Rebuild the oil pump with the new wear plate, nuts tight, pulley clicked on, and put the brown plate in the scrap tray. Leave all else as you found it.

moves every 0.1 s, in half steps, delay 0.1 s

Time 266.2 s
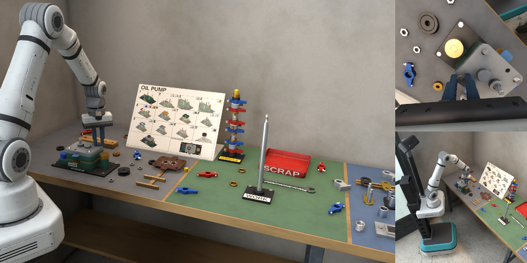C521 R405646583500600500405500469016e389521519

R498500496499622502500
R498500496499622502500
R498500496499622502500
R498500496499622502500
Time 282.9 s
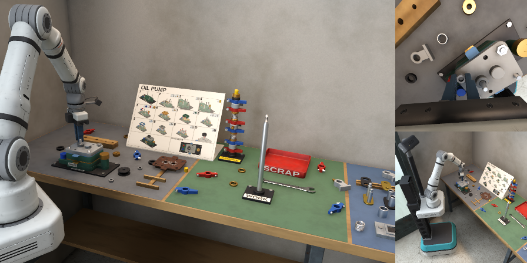C521 R384645591500600500561500421016e379523522

R500500500500572500500
R500500500500608500500
R500500500499620502500
R500500500499622502500
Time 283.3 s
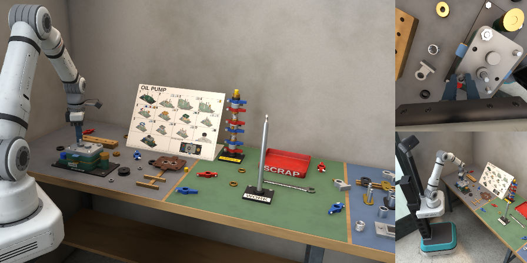C521 R384645591500600500511500401016e379523522

R500500500499622502500
R501500498499622502500
R501500498499624502500
R501500498499624502500
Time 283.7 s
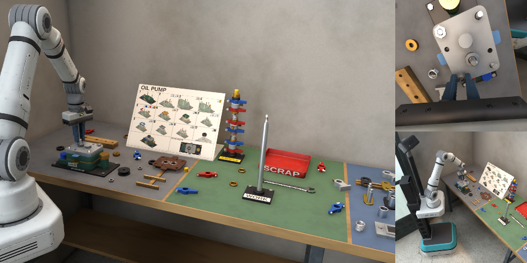C521 R384645591500600501431500427016e379523522

R501500498497622500500
R500500497497622500500
R500500497499622502500
R500500497499624502500
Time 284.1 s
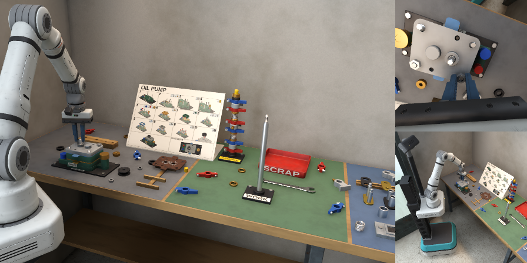C521 R384645591500600500400500506016e379523522

R500500497499624502500
R498500499499622502500
R498500499499622502500
R498500499499622502500
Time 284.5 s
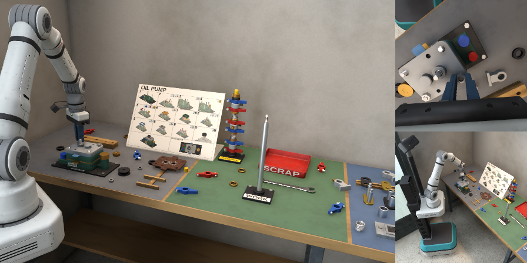C521 R384645591501600500440500580016e379523522

R498500499499622502500
R498500499500622503500
R498500499500624503500
R498500499499624502500
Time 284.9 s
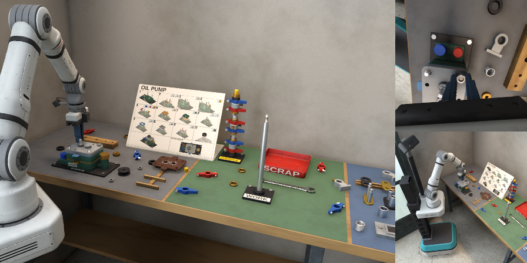C521 R384645591500600500523500597016e379523522

R498500499499622502500
R498500499499622502500
R498500499499622502500
R500500500499596502500
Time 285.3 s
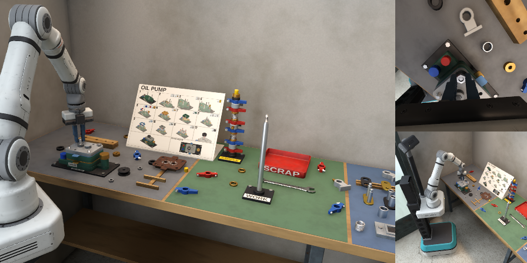C521 R384645591500600500590500545016e379523522

R500500500499550502500
hold
R500500500500502500500
hold
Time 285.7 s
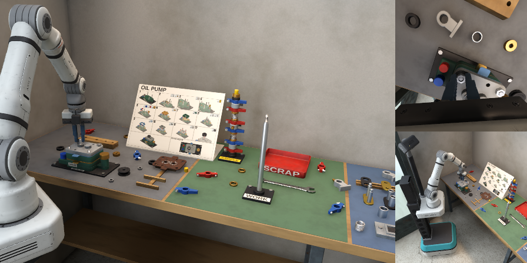C521 R384646591500600500599500513016e379523523

hold
hold
R500500500500500500510
hold
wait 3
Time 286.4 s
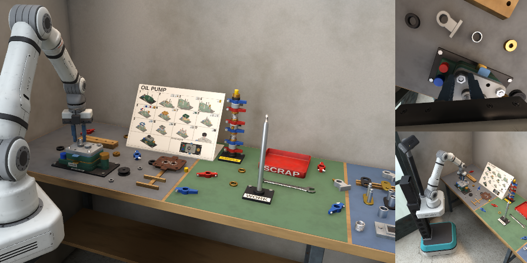C521 R384646591500600500599500513026e379523523

hold
R500500500500474500500
R500500500500428500500
R500500500500392500500
R500498500502380501500
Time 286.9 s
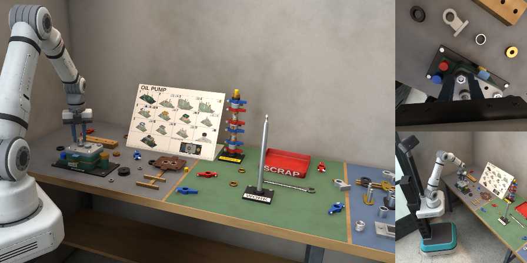C521 R384646591500600500594500535026e379523523

R500498500502378501500
R500500500500378500500
R498500499501376498500
R498500499501376498500
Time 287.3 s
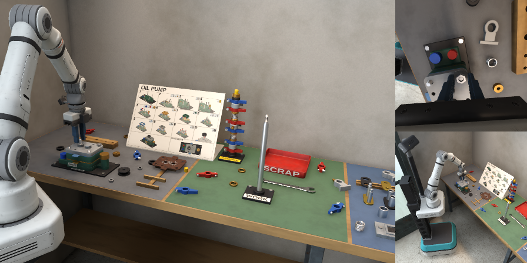C521 R384645591500600500535500594026e379523523

R501498498500378500500
R500500500500378500500
R500500500500378500500
R500500500500378500500
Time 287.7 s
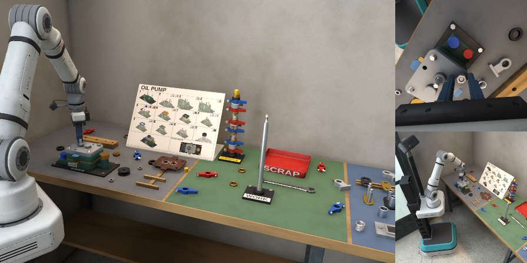C521 R384645591500600500451500587026e379523523

R500500500500378500500
R500500500501378498500
R500500500503376500500
R500498500500376500500
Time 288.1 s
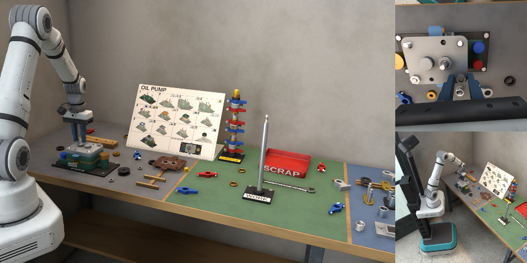C521 R384646591500600500402500518026e379523523

R500500500500378500500
R500500500500378500500
R500500500501378498500
R500500500501378498500
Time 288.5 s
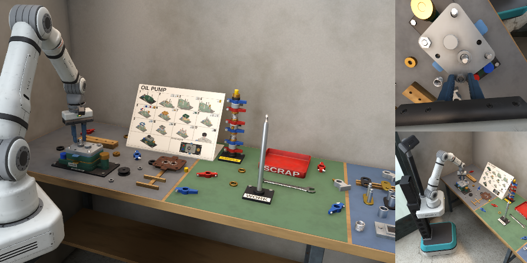C521 R384646591500600500423500436026e379523523

R500500500500378500500
R500498500500378500500
R500498500502378501500
R500500500502376501500
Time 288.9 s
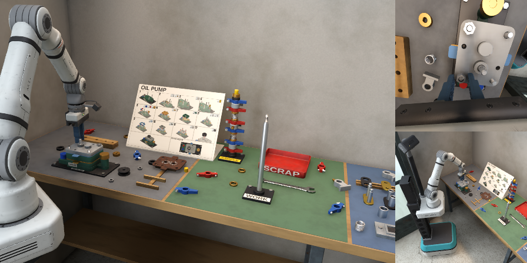C521 R384646591500600500499500400026e379523523

R501500498501402498500
R500500500501450498500
R498500499500486500500
hold
